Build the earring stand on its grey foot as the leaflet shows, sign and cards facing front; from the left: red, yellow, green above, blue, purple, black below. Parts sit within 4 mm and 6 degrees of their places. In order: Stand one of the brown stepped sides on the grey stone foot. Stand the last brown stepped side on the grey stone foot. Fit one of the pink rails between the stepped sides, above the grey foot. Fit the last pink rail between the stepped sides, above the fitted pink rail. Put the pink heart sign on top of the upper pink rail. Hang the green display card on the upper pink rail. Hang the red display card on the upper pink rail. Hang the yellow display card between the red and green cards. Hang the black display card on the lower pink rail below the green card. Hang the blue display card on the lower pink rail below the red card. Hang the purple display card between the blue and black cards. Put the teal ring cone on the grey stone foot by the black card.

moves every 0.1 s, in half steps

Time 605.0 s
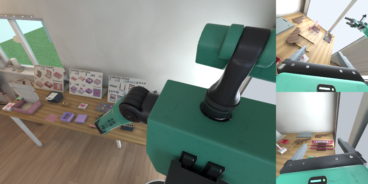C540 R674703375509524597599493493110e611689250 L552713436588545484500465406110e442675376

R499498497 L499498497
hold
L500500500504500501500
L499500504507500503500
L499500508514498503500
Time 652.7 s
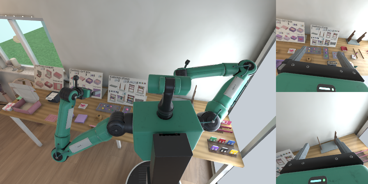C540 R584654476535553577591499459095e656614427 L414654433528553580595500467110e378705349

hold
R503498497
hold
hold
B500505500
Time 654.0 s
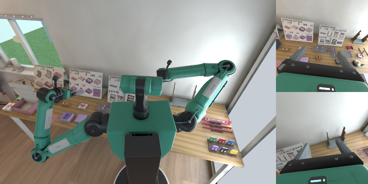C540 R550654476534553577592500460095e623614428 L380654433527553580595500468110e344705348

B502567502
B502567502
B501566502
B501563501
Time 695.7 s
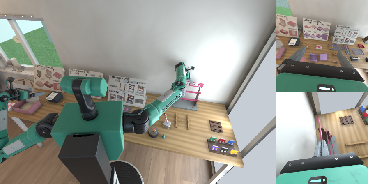C540 R628708518564575482475498403003e567659438 L319654431526553580595500469110e284706347

hold
hold
R500496496
R500498496
R500498496
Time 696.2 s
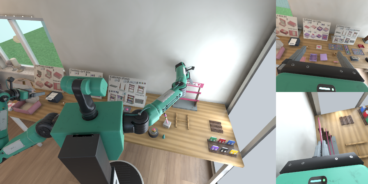C540 R628708517564575482475498403003e568659438 L319654431526553580595500469110e284706347

hold
hold
R501502498
R503506497501498498500
R501510496
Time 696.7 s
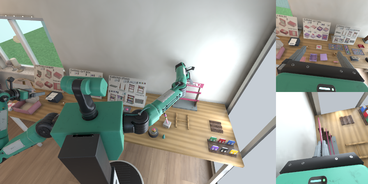C540 R629709517564574483476499403003e568660437 L319654431526553580595500469110e284706347

R501512496
R499516497
R497522497
R499526497
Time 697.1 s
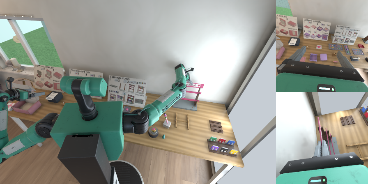C540 R628711517566573483476499403004e568661437 L318654431526553580595500469110e284706347

R503530497
R505532498499500504500
hold
hold
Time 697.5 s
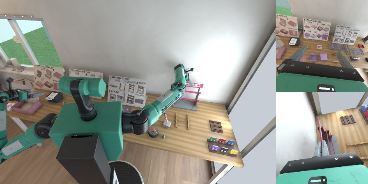C540 R628711517566573484476500403003e567661438 L318654431527553580595500469110e284706347

hold
R508518497
R508504497e503490499
R508490497
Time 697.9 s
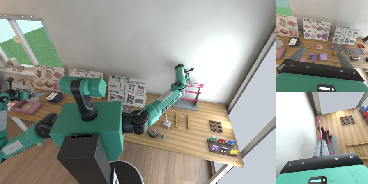C540 R628711517566573483476499403003e567660438 L319654431526553580595500469110e284706347

R504478495
R500478494
hold
hold
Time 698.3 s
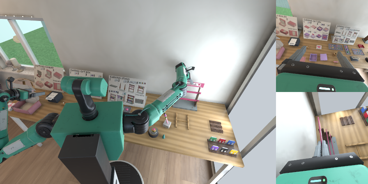C540 R629708517565574483476499403003e568658437 L319654431526553580595500469110e284706347

hold
hold
hold
R495500496
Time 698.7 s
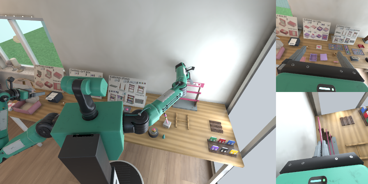C540 R629708517565574483476498403003e568658437 L319654431526553580595500469110e284706347

R494504493
R498508495
R499512497
R499516497
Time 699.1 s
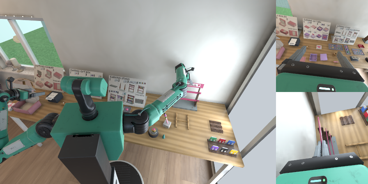C540 R628710517565574483476499403003e569659437 L319654431526553580595500469110e284706347

R499518497
R499524497
R501532496
R504534495
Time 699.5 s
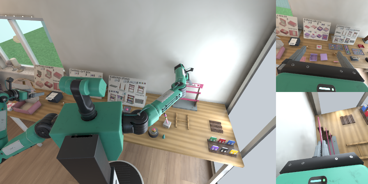C540 R627711517566574484476500403003e568660437 L318654431527553580595500469110e284706347

hold
R510534495
hold
hold
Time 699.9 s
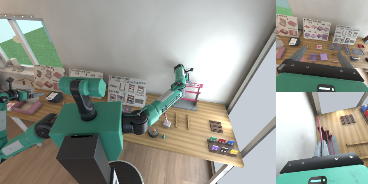C540 R627711517566573484476500403003e568660437 L318654431526553580595500469110e284706347

R508520495
R508504495
R508490495
R504478495
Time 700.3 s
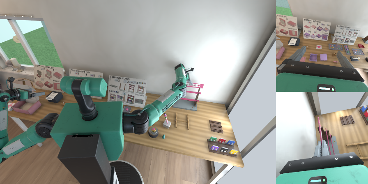C540 R628711517565574483476498403003e568660437 L319654432526554580595500469110e284706347

hold
hold
R498498495
hold
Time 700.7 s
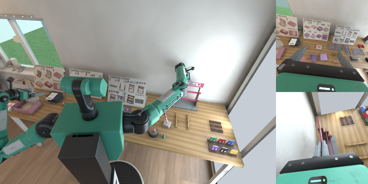C540 R628708517565574483476499403003e569659436 L319654431526553580595500469110e284706347

hold
hold
R500498500
R500500504502502501500
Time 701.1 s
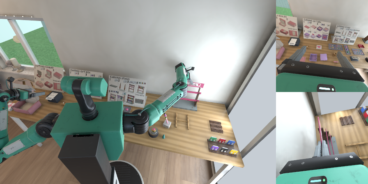C540 R628708517565574483476499403003e569659437 L319654431526553580595500469110e284706347

R500506504
R500510500
R501516498
R501522498
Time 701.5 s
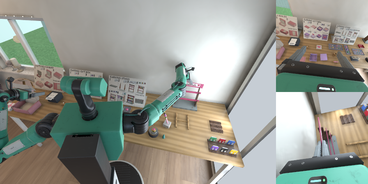C540 R628710518564575483475499403004e567660438 L319654431526553580595500469110e284706347

R501530498
R505538498
hold
hold
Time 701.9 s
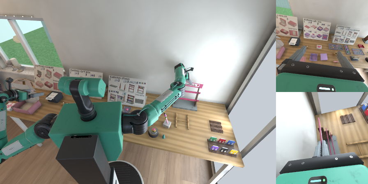C540 R627710518565574484475501403004e567660439 L317654430527553580595500469110e284706347

R511538498
hold
R510536497
R510524495
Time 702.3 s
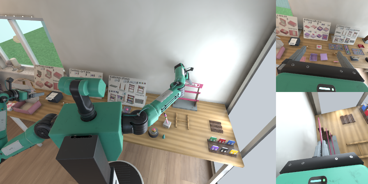C540 R627710518565574484475501403003e566660439 L318654431527553580595500469110e284705347

R512510496
R510496497
R506484496
R502482494
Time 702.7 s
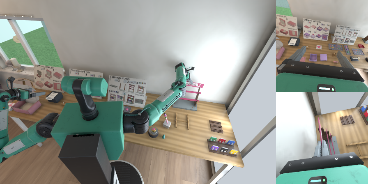C540 R629709518565574482475499403003e567659438 L319654432526554580595500469110e284706347

R498488495
hold
hold
hold
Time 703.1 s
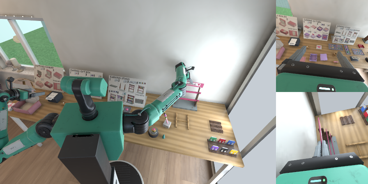C540 R629708518564574483475499403003e568659438 L319654431526553580595500469110e284706347

hold
R500498496
hold
R497498497499498497500
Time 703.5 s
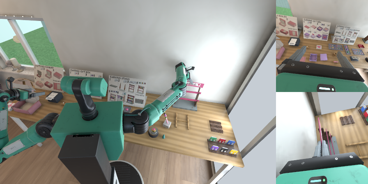C540 R629708518565574483475499403003e568659438 L319654431526553580595500469110e284706347

R496500499
R496500499498498495500
R496500499
R496498499
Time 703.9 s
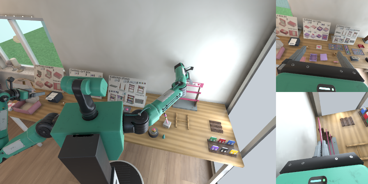C540 R628708518567572483477498403003e568659437 L319654431526553580595500469110e284706347

hold
hold
hold
R498502499
R498506499
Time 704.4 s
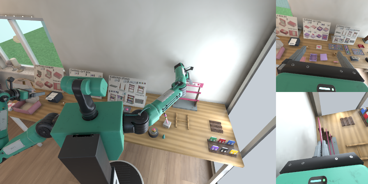C540 R628709518567572483477498403003e568659438 L319654431526553580595500469110e284706347

R498508499
R499508497
R499504497
hold
